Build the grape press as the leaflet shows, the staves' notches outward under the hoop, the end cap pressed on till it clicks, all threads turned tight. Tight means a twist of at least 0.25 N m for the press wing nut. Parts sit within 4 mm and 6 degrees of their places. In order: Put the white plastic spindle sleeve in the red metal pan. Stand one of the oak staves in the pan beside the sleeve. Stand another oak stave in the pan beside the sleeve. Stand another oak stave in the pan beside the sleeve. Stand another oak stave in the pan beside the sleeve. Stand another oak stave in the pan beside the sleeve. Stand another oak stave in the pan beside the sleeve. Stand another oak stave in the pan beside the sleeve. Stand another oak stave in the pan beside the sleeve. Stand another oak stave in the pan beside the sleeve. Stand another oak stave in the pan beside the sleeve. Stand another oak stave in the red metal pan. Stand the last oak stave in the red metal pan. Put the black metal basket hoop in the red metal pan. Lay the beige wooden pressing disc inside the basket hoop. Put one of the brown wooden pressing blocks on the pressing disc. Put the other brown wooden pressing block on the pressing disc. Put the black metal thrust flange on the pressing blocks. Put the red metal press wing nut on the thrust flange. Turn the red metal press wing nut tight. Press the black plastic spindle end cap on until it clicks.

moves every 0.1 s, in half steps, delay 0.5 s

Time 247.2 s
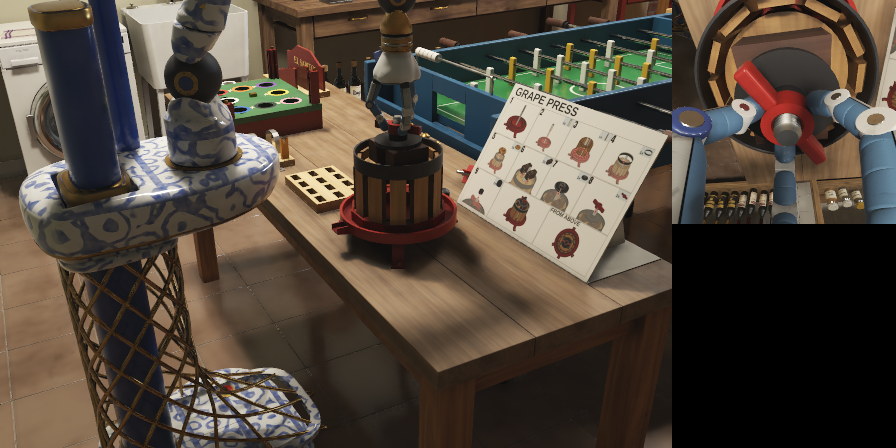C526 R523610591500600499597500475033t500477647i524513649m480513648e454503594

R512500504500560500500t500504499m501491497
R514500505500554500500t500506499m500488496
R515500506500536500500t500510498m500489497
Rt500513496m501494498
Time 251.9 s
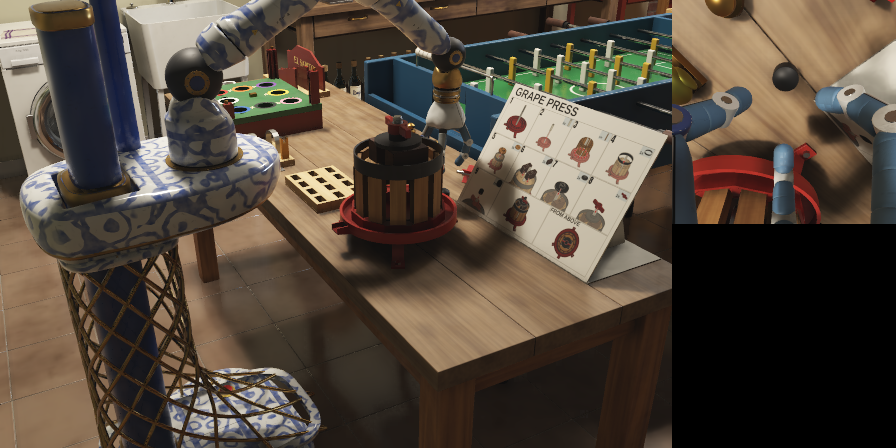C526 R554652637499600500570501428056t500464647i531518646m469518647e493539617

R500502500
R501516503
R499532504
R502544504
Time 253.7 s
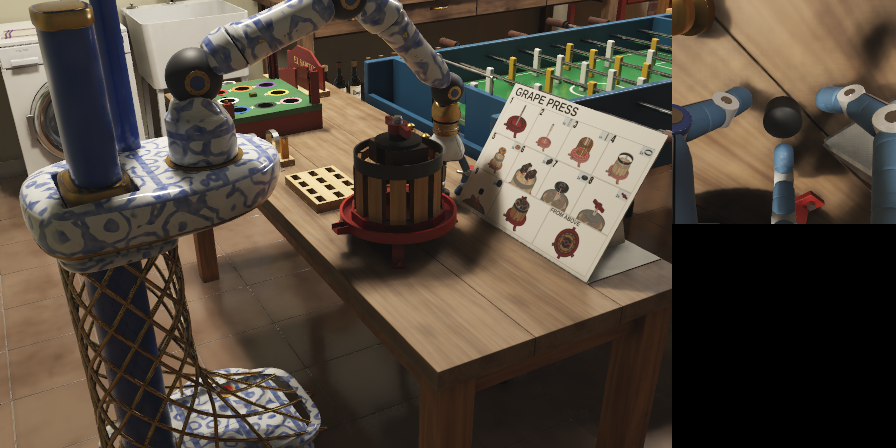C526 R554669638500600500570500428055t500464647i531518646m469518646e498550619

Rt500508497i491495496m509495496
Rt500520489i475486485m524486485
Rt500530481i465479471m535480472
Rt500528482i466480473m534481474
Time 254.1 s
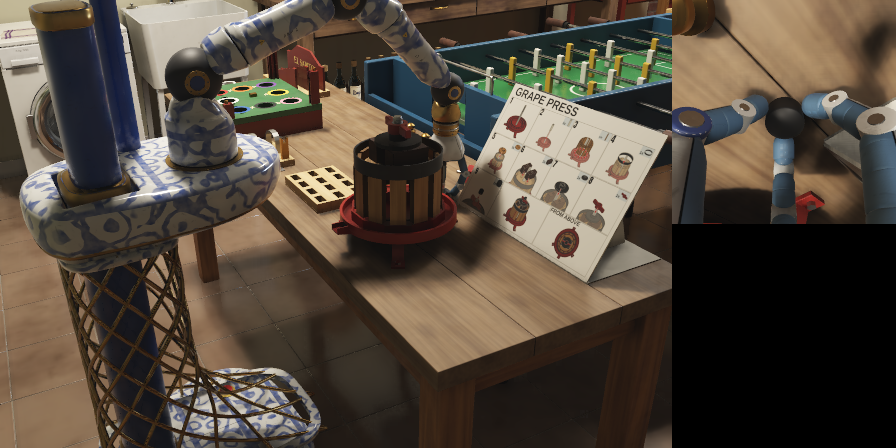C526 R554669638500600500570500428029t500479647i520512647m480512647e498550619

Rt500528482i465479472m535481473
R500494500t500530480i463477468m538480469
R500474500t500530480i462476466m539480467
R498450499e488466489
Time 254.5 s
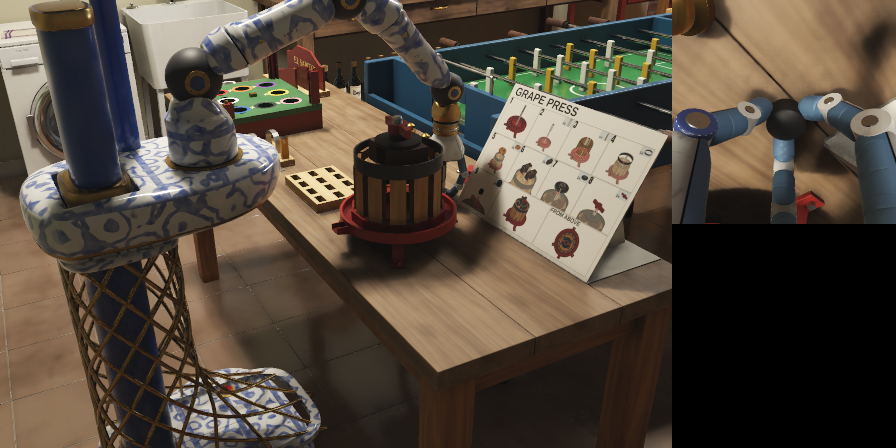C526 R554669638500600500570500428023t500482646i518511646m482510646e498550619

R496418495e477446484
R496392492e467432485
R489380488499498502500e459426482
R485378480
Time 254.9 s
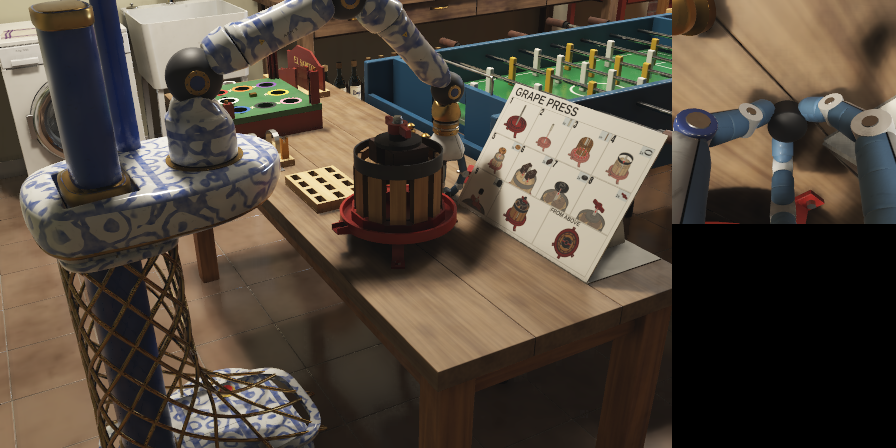C526 R554668638500600500570500428022t500484645i517511646m482509646e498550619

R480380469
R472386459
R464394446
R457402436i461476465m539481467
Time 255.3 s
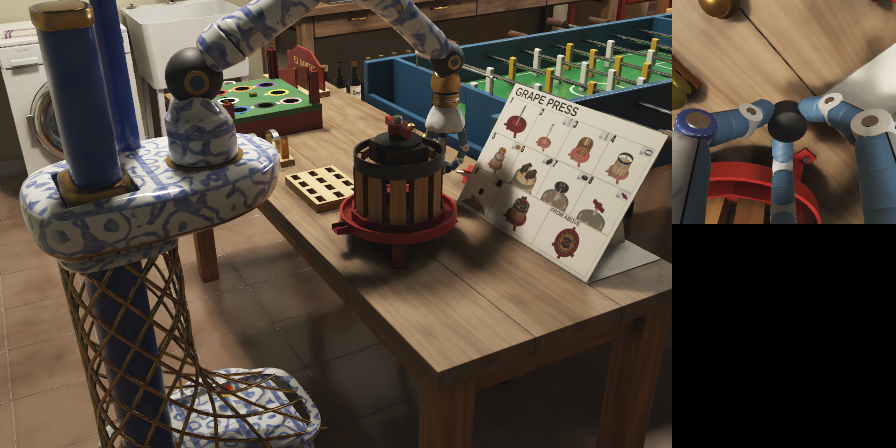C526 R554649637500600500570500428022t500484645i518511646m482509645e493539616

R450416424
R444428415
R442434411
R440438410498500503500
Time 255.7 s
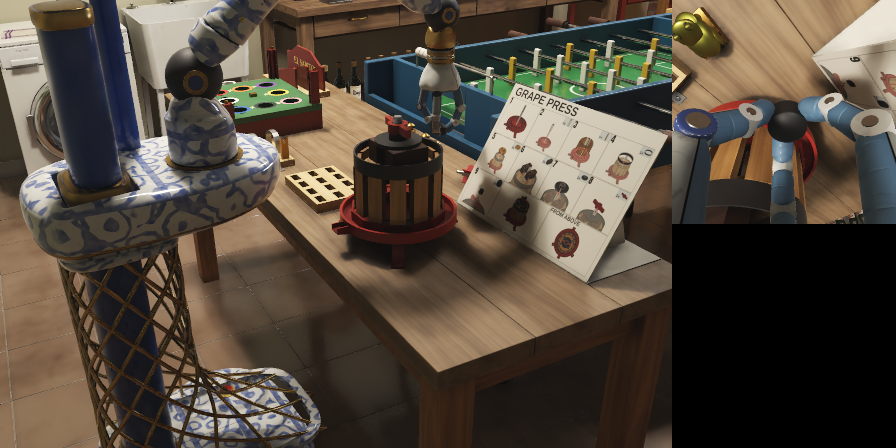C526 R549623629500600500570500429022t500484645i518511646m482509645e482522610

R441450413
R446464419
R462490439m539481467
R478512465
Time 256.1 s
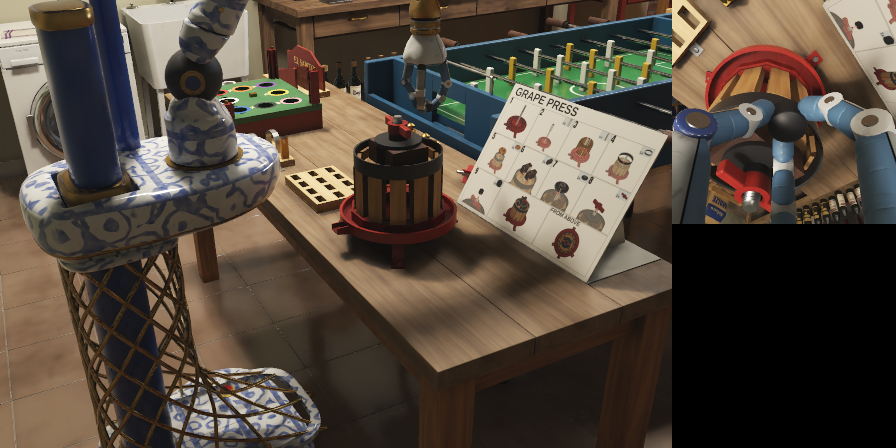C526 R538606612500600500570500429022t500484645i518510646m483509645e466509602

R491512484
R498504496
hold
hold
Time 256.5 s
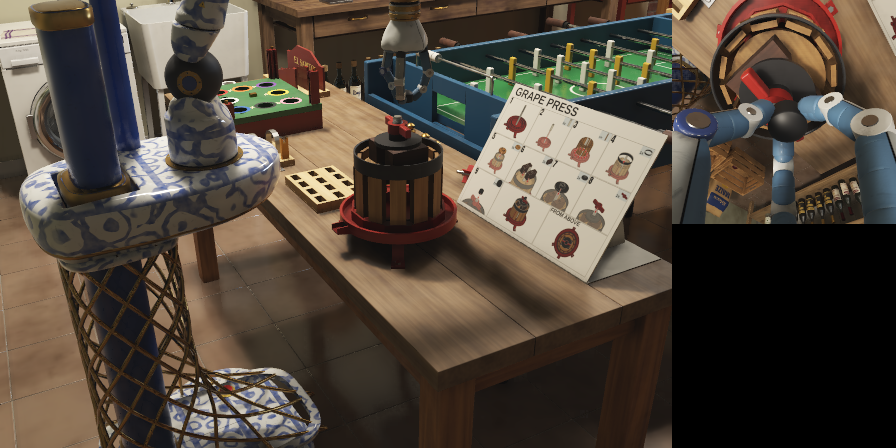C526 R526596594500600499570500429022t500484645i518510646m483509645e451502596

R494508501498500496500i460478465m539481468
R489516502497500493500
R489518502497500493500
R494516501
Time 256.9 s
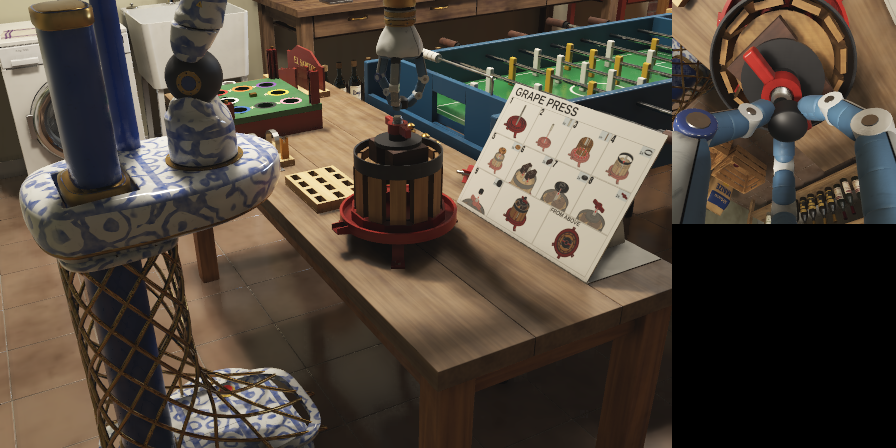C526 R524598591499600499570500429022t500484645i518510646m483510645e450502595

R498514499
R500514500
R500514500
R500514500
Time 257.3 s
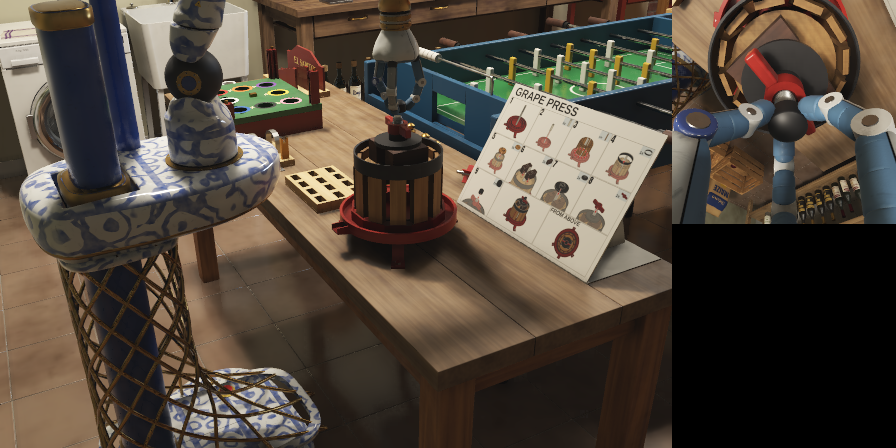C526 R523600591502600498570497429022t500484645i518510646m483510645e448501595

R500516500
R500518500
R500522500500500500500t500528482m539482468
R500526500t500530480i461477466m537478468
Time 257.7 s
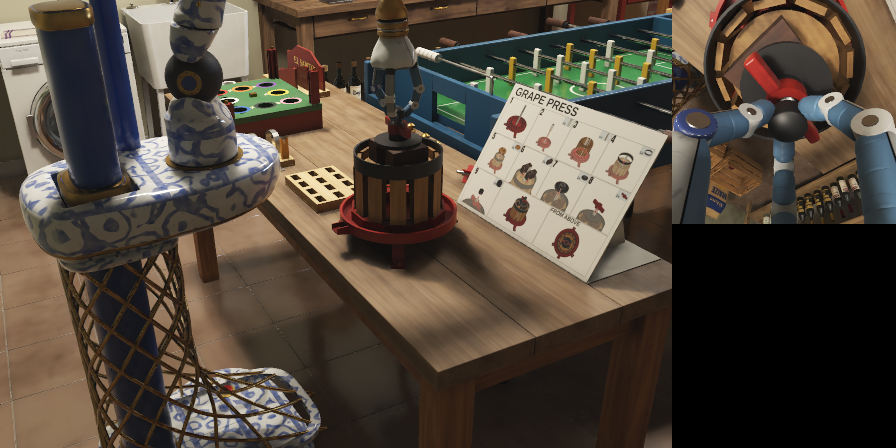C526 R522604591503600497570496429022t500484645i518510646m483510645e449501596

R500526500
hold
hold
R501516498
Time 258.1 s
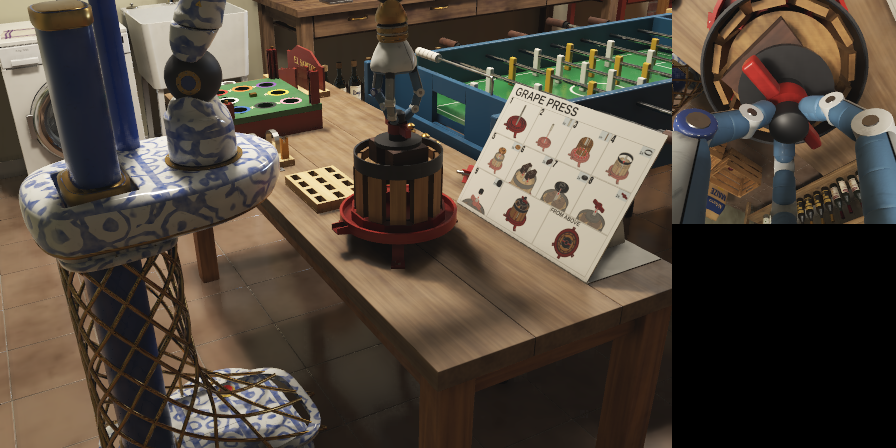C526 R522605592504600497570496429021t500485644i518511646m483510645e450501596

R501506498
R501500498
R501494498
hold
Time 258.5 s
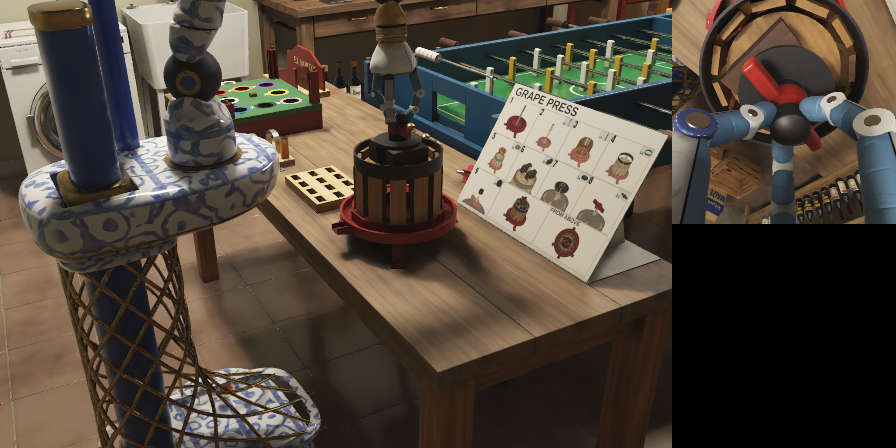C526 R522606592504600497570495429021t500486644i518511645m483509645e450501596

R500494500
hold
hold
Rt500516492i478487487m522489487
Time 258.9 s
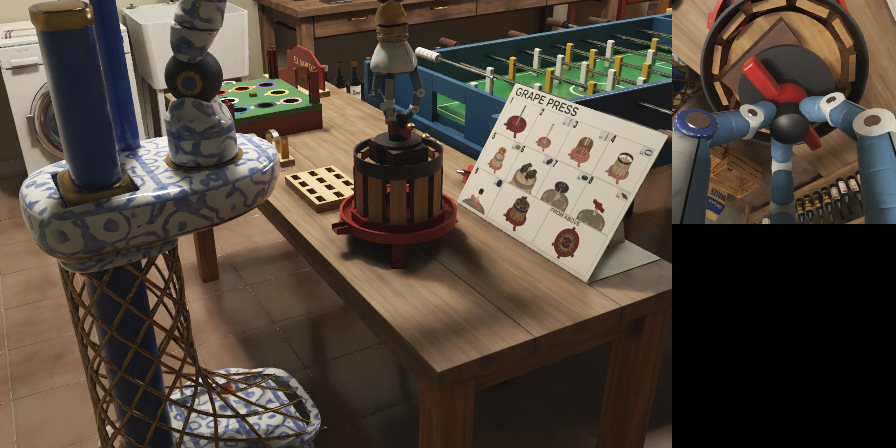C526 R522605592503600498570496429021t500485644i518511645m482508645e449502596

Rt500501500i499500500m501500500
Rt500499500i501500500m499500500
R498496499t500499499m499500499
Rt500499499i501500499m499500499
Rt500498499i501500499m499501499
Rt500489500i507504499m493505500
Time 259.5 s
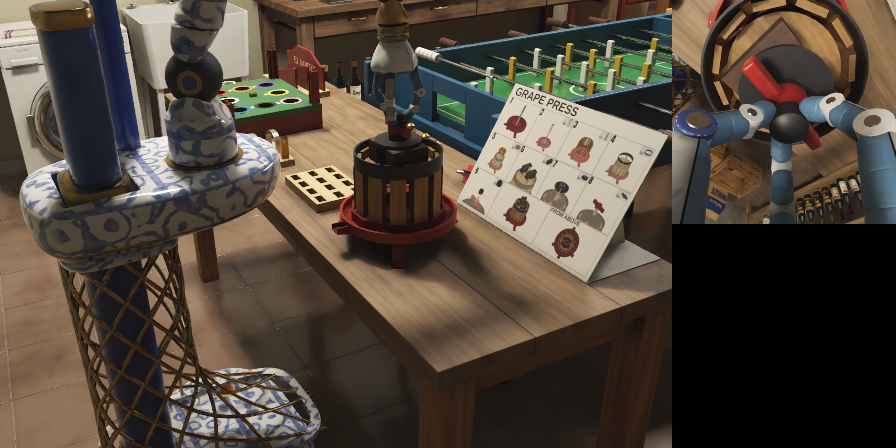C526 R522605592503600498570496429022t500484645i518512646m482508646e450502596

Rt500482502i514507500m488509501
Rt500479502i517509500m485511501
Rt500483502i514507501m487509501
Ri507504500
Rt500495500m495503500
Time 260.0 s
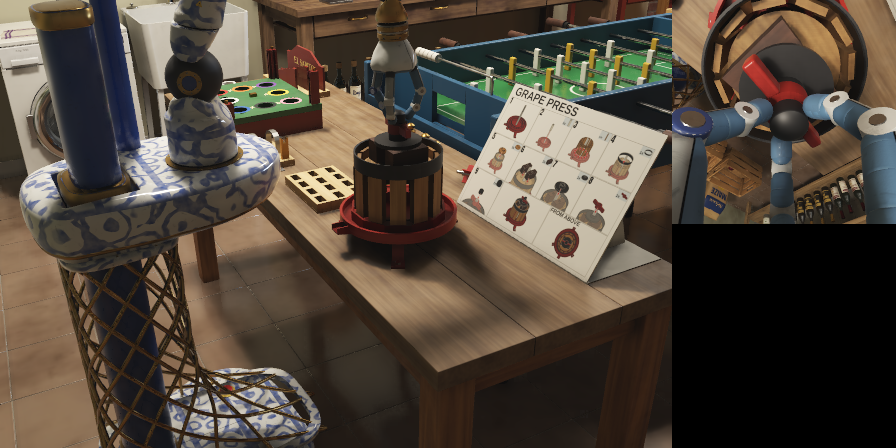C526 R522605591503600497570496429028t500481645i521513646m479509645e449501596

hold
hold
R500498500
R500494500
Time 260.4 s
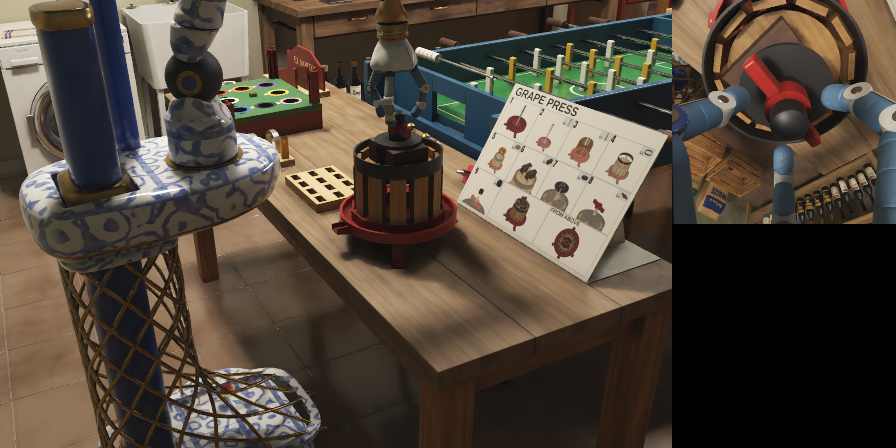C526 R522605591503600497570496429065t500460647i537521646m466520646e449501596

R500474500
R497444501
R480424501
R454422503
R429432504
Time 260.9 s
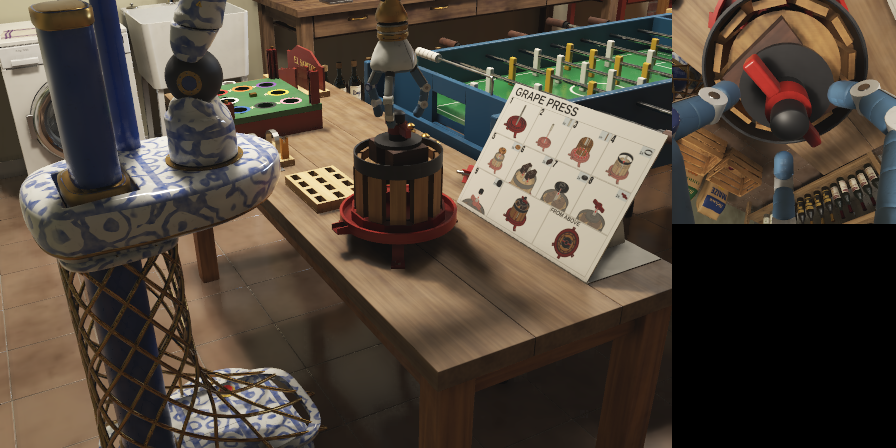C526 R522605591503600497570496429074t500455647i539523646m461522646e449501596

R412448505
R415462504
R432474504
R459486503
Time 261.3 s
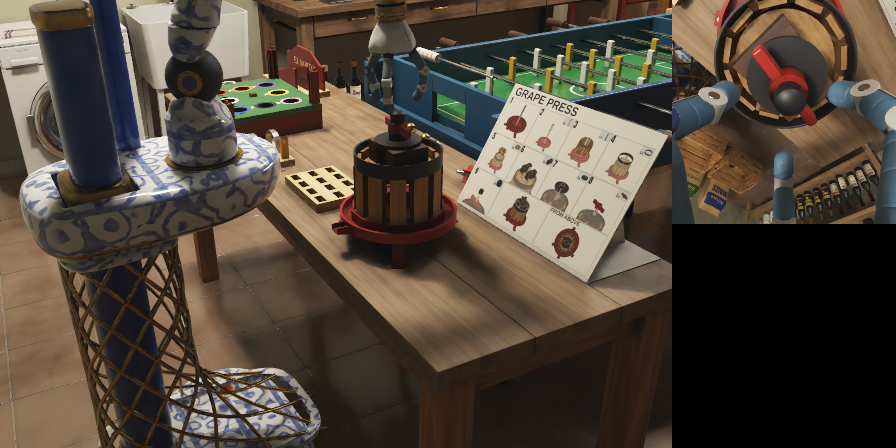C526 R521594592503600497570496429074t500455647i539523646m461522646e443500596

R483494500
hold
hold
hold
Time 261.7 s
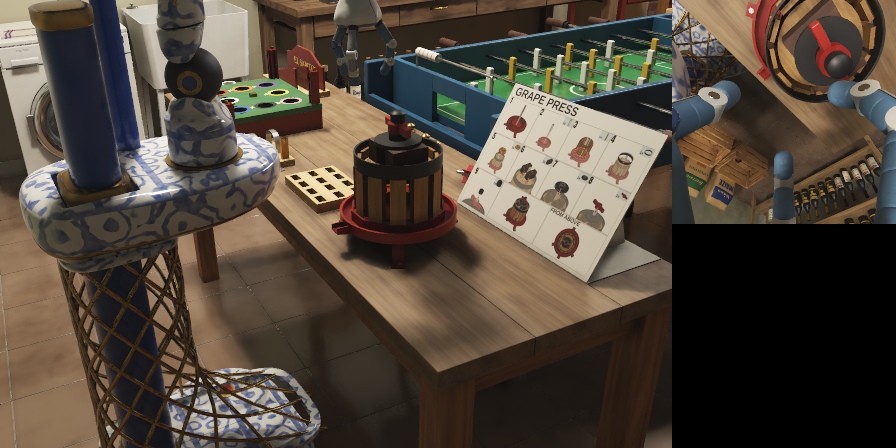C526 R504582592504600497570495429074t500455647i539523646m461522646e422497595

hold
hold
hold
hold
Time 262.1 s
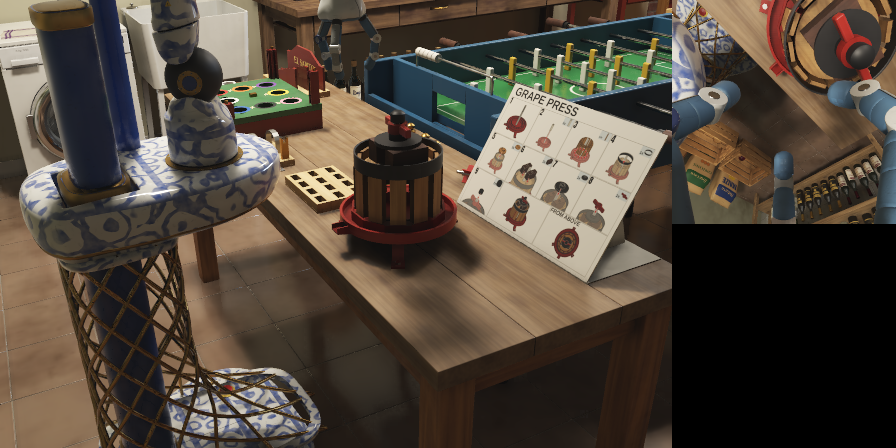C526 R498580592503600497570496429074t500455647i539523646m461522646e417498595

hold
hold
hold
hold
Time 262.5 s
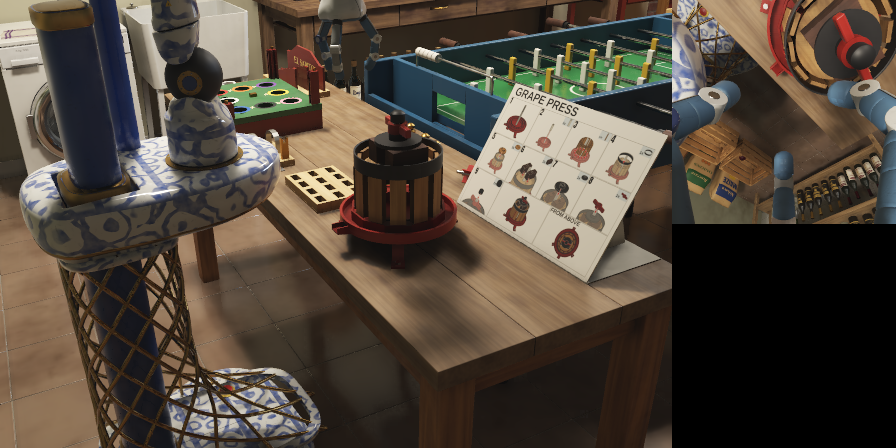C526 R498580592503600497570496429074t500455647i539523646m461522646e417497595

hold
hold
hold
hold
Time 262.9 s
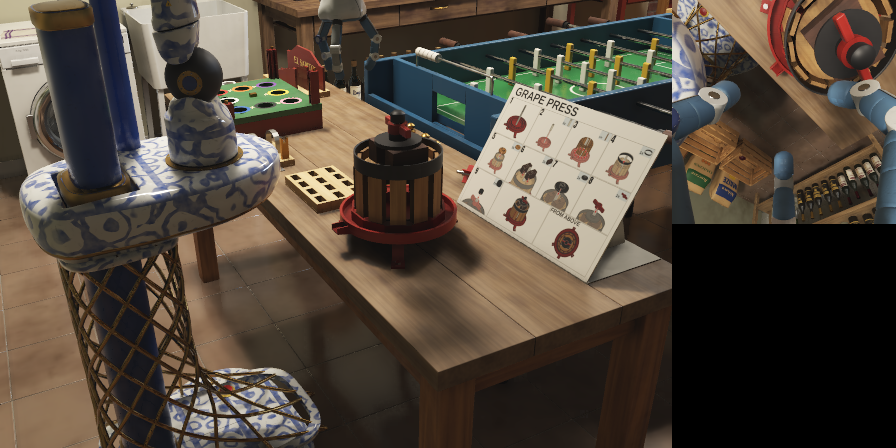C526 R498580592503600497570496429074t500455647i539523646m461522646e417497595

done
